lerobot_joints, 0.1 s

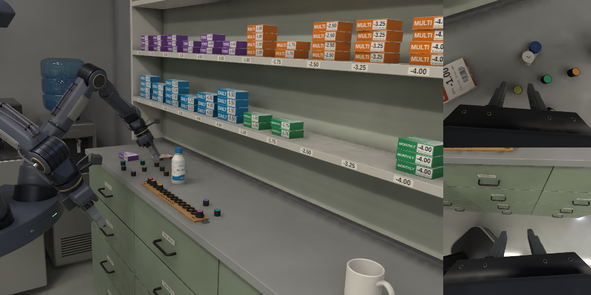R joints 13 16 -4 101 13 46 103, 488 -276 96, 32 38 -87, 76 -65 0, 42. L joints 10 28 -61 94 58 46 92, 406 591 51, 51 9 -86, 18 -98 0, 42. Torso joints 522. Camera 941 -1275 548, -12 97 -23, 99 13 4
{"right_j1.pos": 12.8, "right_j2.pos": 15.7, "right_j3.pos": -4.0, "right_j4.pos": 101.4, "right_j5.pos": 13.3, "right_j6.pos": 46.3, "right_j7.pos": 103.0, "right_grip.pos": 38, "left_j1.pos": 9.8, "left_j2.pos": 27.5, "left_j3.pos": -60.8, "left_j4.pos": 93.9, "left_j5.pos": 58.3, "left_j6.pos": 45.7, "left_j7.pos": 91.7, "left_grip.pos": 38, "t1.pos": 522.1}

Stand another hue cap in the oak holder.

{"right_j1.pos": 12.8, "right_j2.pos": 15.7, "right_j3.pos": -4.0, "right_j4.pos": 101.4, "right_j5.pos": 13.3, "right_j6.pos": 46.3, "right_j7.pos": 103.0, "right_grip.pos": 38, "left_j1.pos": 10.2, "left_j2.pos": 27.9, "left_j3.pos": -60.2, "left_j4.pos": 94.4, "left_j5.pos": 59.0, "left_j6.pos": 45.1, "left_j7.pos": 91.0, "left_grip.pos": 38, "t1.pos": 522.0}
